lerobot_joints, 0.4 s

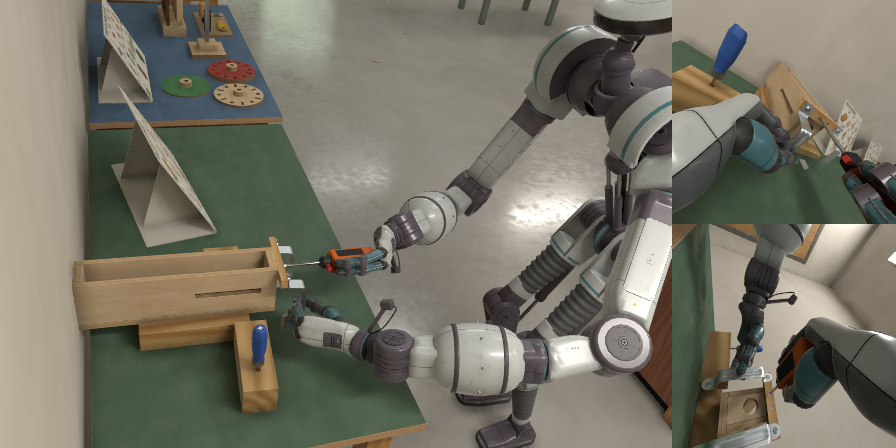R joints 41 8 -40 97 -21 -4 -23, 773 166 958, 99 13 -10, -6 86 51, 34, tips 4 33 150, 30 83 154, 8 92 155. L joints 58 44 -45 73 133 -27 -3, 861 223 894, 13 -95 -29, -99 -13 -2, 2, tips 22 -46 153, 31 -67 155, 5 -68 154. Torso joints 487. Base. Camera 1146 1197 1888, -26 -76 -60, -97 23 13
{"right_j1.pos": 40.7, "right_j2.pos": 7.9, "right_j3.pos": -39.7, "right_j4.pos": 97.2, "right_j5.pos": -20.9, "right_j6.pos": -4.3, "right_j7.pos": -22.5, "right_grip.pos": 29, "right_thumb_x.pos": 4.4, "right_thumb_y.pos": 33.1, "right_thumb_z.pos": 150.3, "right_index_x.pos": 30.3, "right_index_y.pos": 82.7, "right_index_z.pos": 154.1, "right_middle_x.pos": 8.1, "right_middle_y.pos": 92.3, "right_middle_z.pos": 154.7, "left_j1.pos": 58.5, "left_j2.pos": 43.6, "left_j3.pos": -44.7, "left_j4.pos": 73.2, "left_j5.pos": 132.5, "left_j6.pos": -27.4, "left_j7.pos": -3.5, "left_grip.pos": 1, "left_thumb_x.pos": 22.0, "left_thumb_y.pos": -45.5, "left_thumb_z.pos": 153.2, "left_index_x.pos": 31.4, "left_index_y.pos": -67.0, "left_index_z.pos": 154.7, "left_middle_x.pos": 4.8, "left_middle_y.pos": -68.2, "left_middle_z.pos": 154.2, "t1.pos": 487.5, "forward.pos": 0.0, "left.pos": 0.0, "turn_left.pos": 0.0}

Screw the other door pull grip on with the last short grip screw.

{"right_j1.pos": 41.4, "right_j2.pos": 8.0, "right_j3.pos": -39.9, "right_j4.pos": 96.6, "right_j5.pos": -20.5, "right_j6.pos": -4.4, "right_j7.pos": -22.2, "right_grip.pos": 16, "right_thumb_x.pos": 12.2, "right_thumb_y.pos": 67.2, "right_thumb_z.pos": 139.2, "right_index_x.pos": 29.2, "right_index_y.pos": 60.7, "right_index_z.pos": 146.5, "right_middle_x.pos": 7.5, "right_middle_y.pos": 76.1, "right_middle_z.pos": 150.6, "left_j1.pos": 58.4, "left_j2.pos": 43.6, "left_j3.pos": -44.8, "left_j4.pos": 73.3, "left_j5.pos": 132.5, "left_j6.pos": -27.2, "left_j7.pos": -3.4, "left_grip.pos": 0, "left_thumb_x.pos": 25.9, "left_thumb_y.pos": -69.2, "left_thumb_z.pos": 144.6, "left_index_x.pos": 29.2, "left_index_y.pos": -49.0, "left_index_z.pos": 146.7, "left_middle_x.pos": 5.7, "left_middle_y.pos": -59.4, "left_middle_z.pos": 149.7, "t1.pos": 487.7, "forward.pos": 0.0, "left.pos": 0.0, "turn_left.pos": 0.0}
